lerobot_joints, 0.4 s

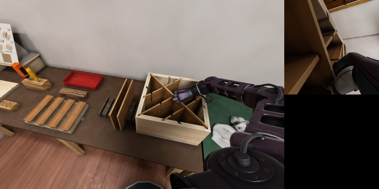R joints 48 75 -79 69 155 -56 -152, 450 -391 188, 57 13 -81, -12 99 8, 3, tips 12 29 104, 20 44 106, 5 45 105, -8 34 51, -17 32 46. Torso joints 825. Base. Head -24 49. Camera 122 -34 745, 60 -27 -76, -41 -91 0
{"j1.pos": 48.2, "j2.pos": 74.8, "j3.pos": -79.3, "j4.pos": 69.0, "j5.pos": 155.0, "j6.pos": -55.7, "j7.pos": -152.4, "grip.pos": 3, "thumb_x.pos": 12.0, "thumb_y.pos": 29.1, "thumb_z.pos": 104.0, "index_x.pos": 20.4, "index_y.pos": 43.8, "index_z.pos": 105.6, "middle_x.pos": 5.4, "middle_y.pos": 45.0, "middle_z.pos": 104.8, "ring_x.pos": -8.1, "ring_y.pos": 33.7, "ring_z.pos": 51.0, "little_x.pos": -16.9, "little_y.pos": 32.3, "little_z.pos": 46.0, "t1.pos": 825.1, "forward.pos": 0.0, "left.pos": 0.0, "turn_left.pos": 0.0, "pan.pos": -24.0, "tilt.pos": 49.0}

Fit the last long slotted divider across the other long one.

{"j1.pos": 46.5, "j2.pos": 73.5, "j3.pos": -79.0, "j4.pos": 67.3, "j5.pos": 155.9, "j6.pos": -55.4, "j7.pos": -154.3, "grip.pos": 0, "thumb_x.pos": 17.6, "thumb_y.pos": 63.8, "thumb_z.pos": 84.5, "index_x.pos": 14.4, "index_y.pos": 25.5, "index_z.pos": 95.8, "middle_x.pos": 4.2, "middle_y.pos": 29.2, "middle_z.pos": 95.0, "ring_x.pos": -8.2, "ring_y.pos": 33.9, "ring_z.pos": 50.9, "little_x.pos": -16.7, "little_y.pos": 32.7, "little_z.pos": 46.1, "t1.pos": 825.1, "forward.pos": 0.0, "left.pos": 0.0, "turn_left.pos": 0.0, "pan.pos": -23.9, "tilt.pos": 49.0}
